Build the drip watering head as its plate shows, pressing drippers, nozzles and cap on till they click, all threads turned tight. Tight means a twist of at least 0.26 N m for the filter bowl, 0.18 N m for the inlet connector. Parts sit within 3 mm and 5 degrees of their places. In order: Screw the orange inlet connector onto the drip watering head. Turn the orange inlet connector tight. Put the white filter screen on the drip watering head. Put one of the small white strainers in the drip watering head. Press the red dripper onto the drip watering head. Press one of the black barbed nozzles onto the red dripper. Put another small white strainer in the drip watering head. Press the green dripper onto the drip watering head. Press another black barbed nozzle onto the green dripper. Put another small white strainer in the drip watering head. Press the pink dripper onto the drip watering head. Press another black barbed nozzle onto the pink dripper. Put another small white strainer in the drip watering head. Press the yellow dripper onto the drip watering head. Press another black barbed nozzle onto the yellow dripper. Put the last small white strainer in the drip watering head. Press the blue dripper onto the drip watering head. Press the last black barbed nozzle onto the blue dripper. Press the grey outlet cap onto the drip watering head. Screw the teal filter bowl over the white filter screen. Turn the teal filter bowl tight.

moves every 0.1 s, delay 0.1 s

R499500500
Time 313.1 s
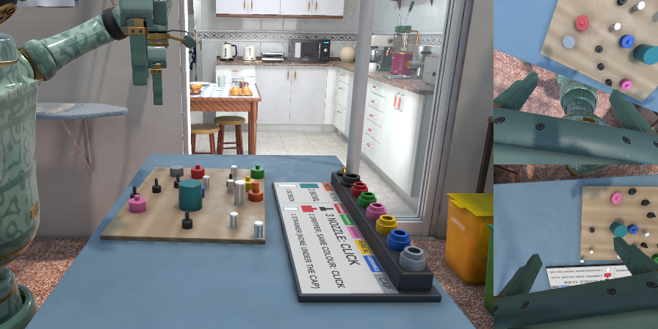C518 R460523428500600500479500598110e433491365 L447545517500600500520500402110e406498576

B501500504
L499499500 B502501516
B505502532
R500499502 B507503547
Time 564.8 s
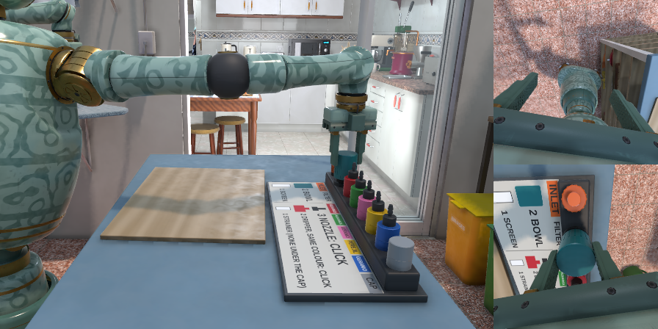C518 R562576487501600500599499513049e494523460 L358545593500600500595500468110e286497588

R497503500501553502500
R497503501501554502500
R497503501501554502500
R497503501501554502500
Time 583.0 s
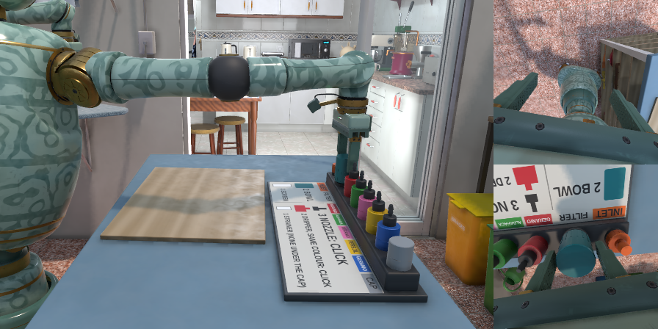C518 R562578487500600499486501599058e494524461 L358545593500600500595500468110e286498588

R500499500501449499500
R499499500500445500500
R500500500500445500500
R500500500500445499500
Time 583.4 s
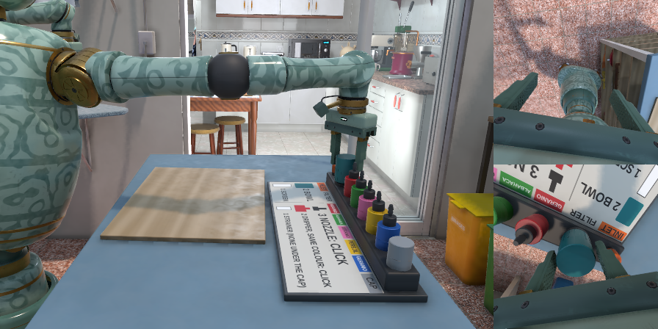C518 R562578487500600500429500570058e494523461 L358545593500600500595500468110e286498588

R500500499500445499500
R499499499500445499500e500501498
R499500500500445499500
R500499500500444499500
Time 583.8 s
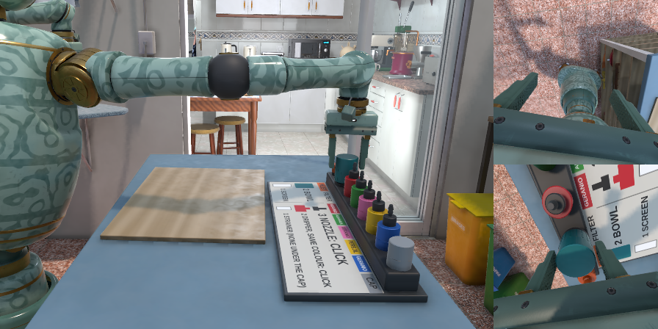C518 R562578487500600500400500497058e494524461 L358545593500600500595500468110e286498588

R500499499500444499500
R500499499500445500500
R500499500500445499500
R500500500500445499500
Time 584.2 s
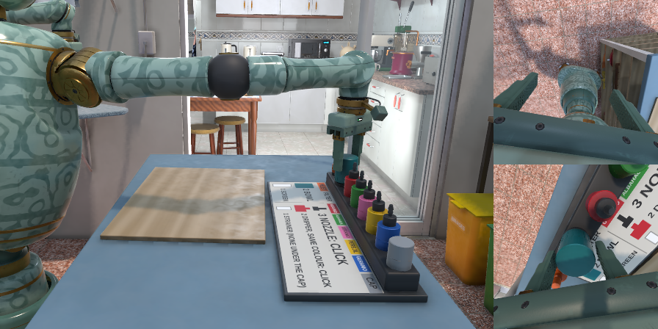C518 R562578487500600500434500425058e494524461 L358545593500600500595500468110e286498588

R500499499500445499500
R499500500501445500500
R500500500501445499500
R500500500500445499500
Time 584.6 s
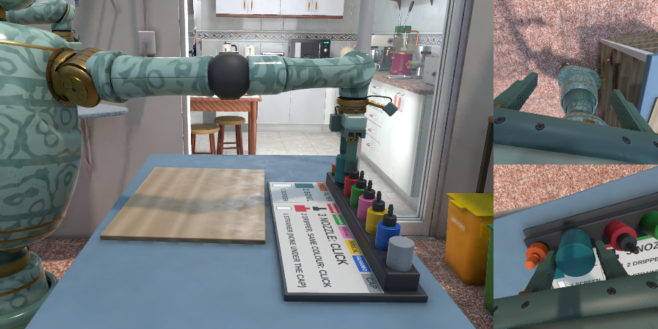C518 R562578487500600500508500400058e494523461 L358545593500600500595500468110e286498588

R500499499500445499500
R499499500500444499500
R500499500500445499500
R500499499500445499500
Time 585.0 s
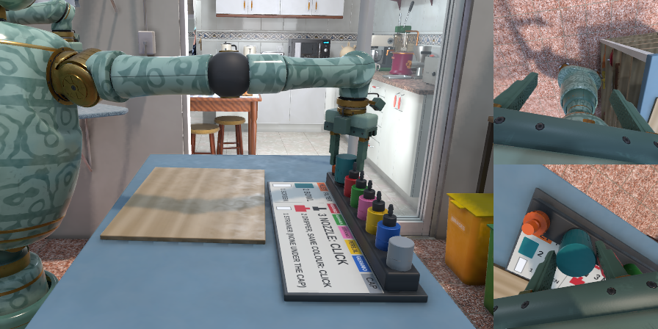C518 R562578487500600500578500438058e494522461 L358545593500600500595500468110e286498588

R500500499500445500500
R500499500500445500500
R499500500500445499500e500500499 Le499500500
R499499499501445499500
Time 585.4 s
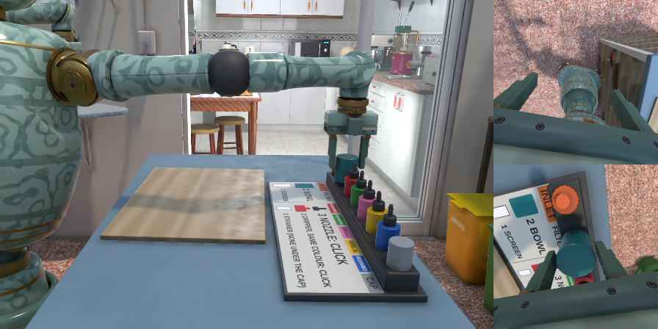C518 R562578487500600500599500514058e494522462 L358545593500600500595500468110e286498588

R499499499501444499500
R500500499500445499500
R500500500500459500500
R500500500500481500500
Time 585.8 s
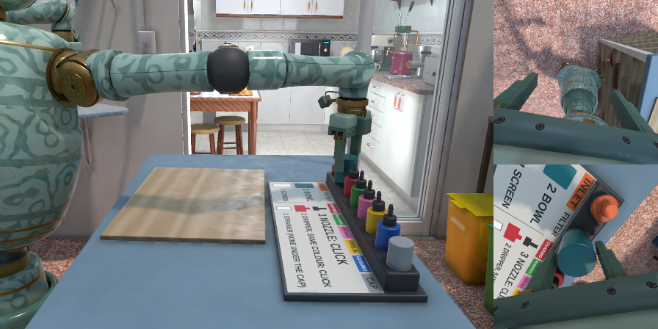C518 R562578487501600500558499582058e494521461 L358545593500600500595500468110e286498588

R499500500500495500500
R499499500500500500487
hold
hold
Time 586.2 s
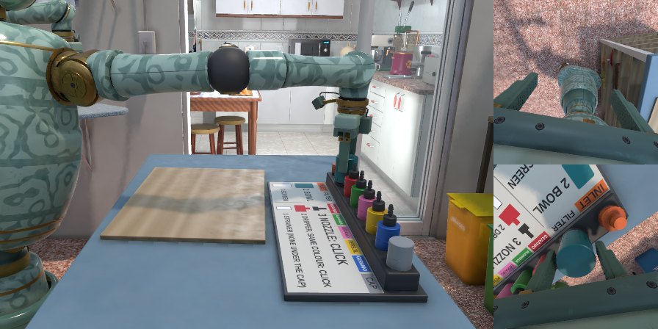C518 R562578487500600500543500590053e494521461 L358545593500600500595500468110e286498588

hold
hold
R500500499500514500500
R500500499500536501500
R500500499500550501500
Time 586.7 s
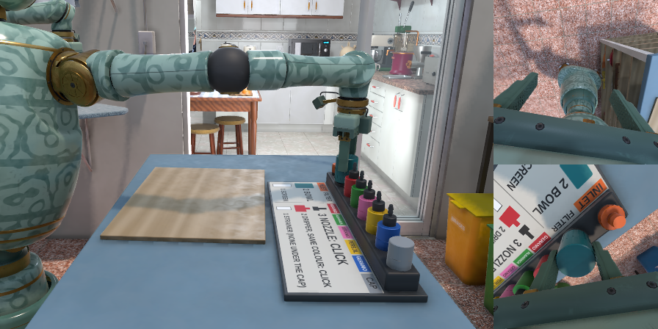C518 R562578487500600500550500587050e494521461 L358545593500600500595500468110e286498588

R500500499500555501500
R499500499500556501500
R499500499500555502500
R499500499500555502500
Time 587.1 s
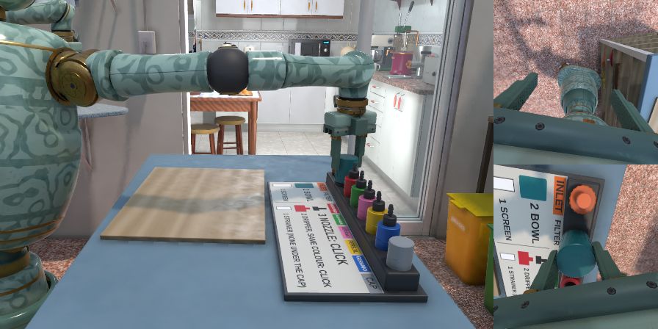C518 R562578487501600500596499528050e494521461 L358545593500600500595500468110e286498588

R499500499500555502500
R499499499500556502500
R499499499501556502500
R499499499501555502500e501504500
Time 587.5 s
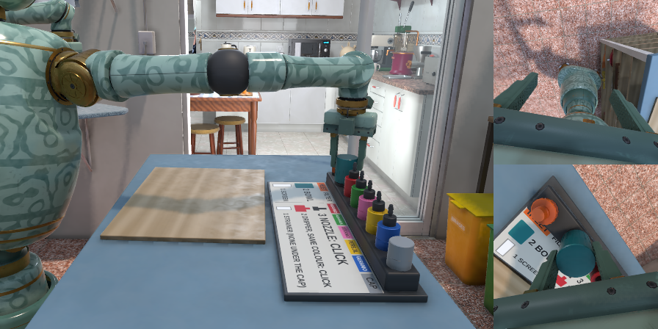C518 R562578487501600500586499449050e494522461 L358545593500600500595500468110e286498588

R499499499501555502500
R499499500502556502500
R499499500502556502500
R499499500502555502500
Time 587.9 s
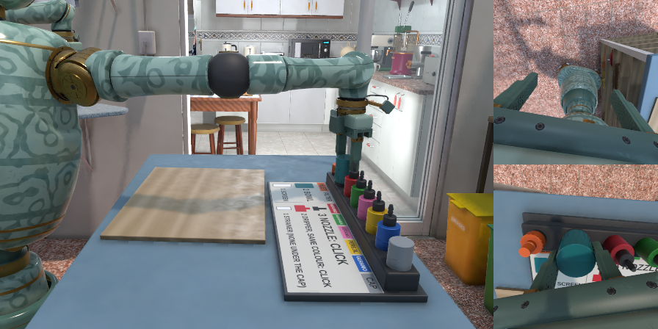C518 R562578487501600499522499402050e494523461 L358545593500600500595500468110e286497588

R499499500502555501500
R499499500502555501500
R499499500502555501500
R499498500502555501500
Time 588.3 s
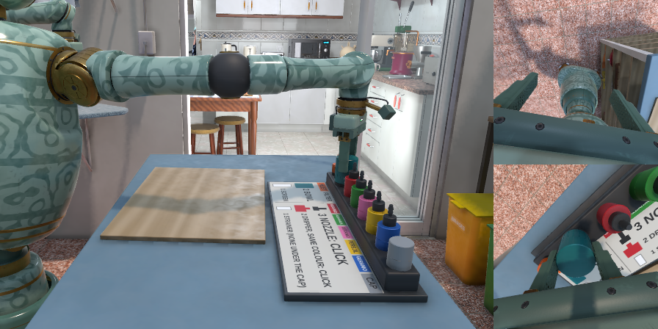C518 R562579487500600499445499417050e494523461 L358545593500600500595500468110e286497588

R499498501502556501500
R499498501501557500500
R499498500500558500500
R500499499500484500500
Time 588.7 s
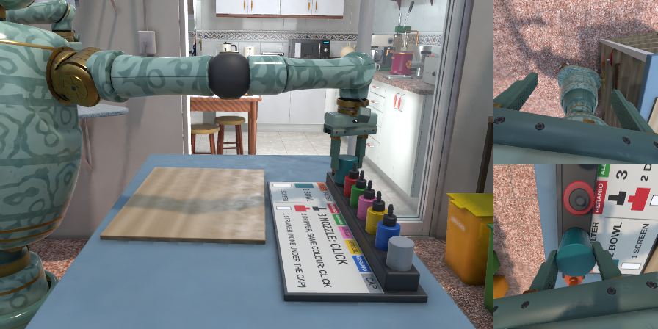C518 R562579488500600500402500480051e494523461 L358545593500600500595500468110e286497588

hold
hold
hold
hold
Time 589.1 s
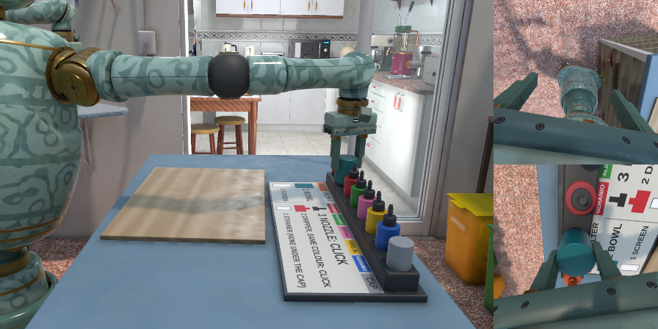C518 R562578487500600500406500467050e494523461 L358545593500600500595500468110e286497588

R500500500501510500500
R500500500501520500500
R500500500501524501500
R500500500501524501500
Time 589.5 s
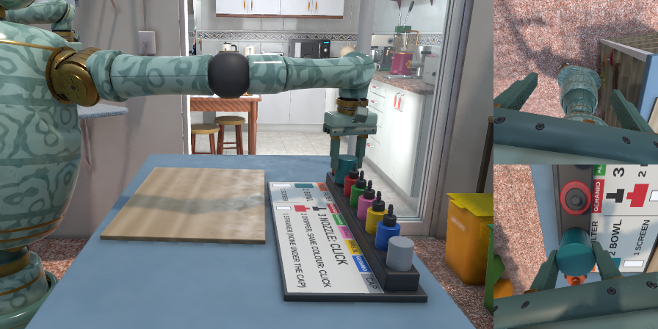C518 R562578487500600500402500480050e494523461 L358545593500600500595500468110e286497588

R500499500501524501500
R500499500500523501500
R500499500501516501500
hold
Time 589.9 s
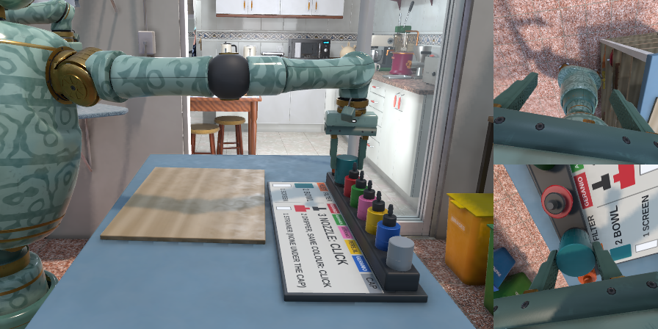C518 R562578487500600500401500511050e494524461 L358545593500600500595500468110e286497588

hold
hold
R500500500500500500500
hold
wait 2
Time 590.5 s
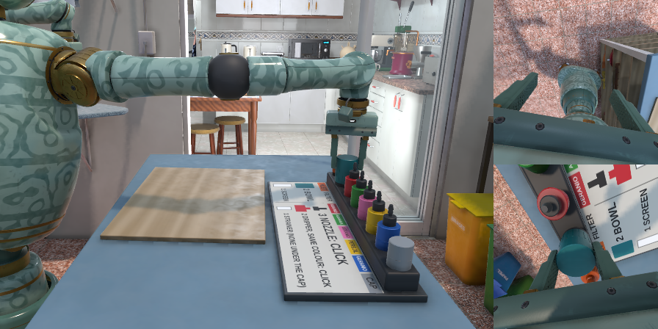C518 R562578487500600501401500516050e494524461 L358545593500600500595500468110e286497588

R500500500
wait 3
R500500500500500500512
hold
hold
R499494500500502500500
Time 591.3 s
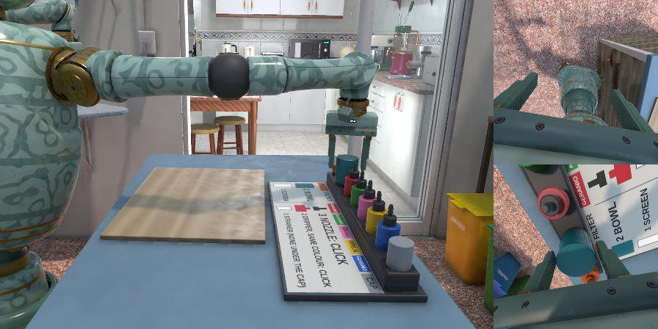C518 R562579487500600501401500516062e494524461 L358545593500600500595500468110e286497588

R499485499500503500500
R498476499
R496469500
R493469502
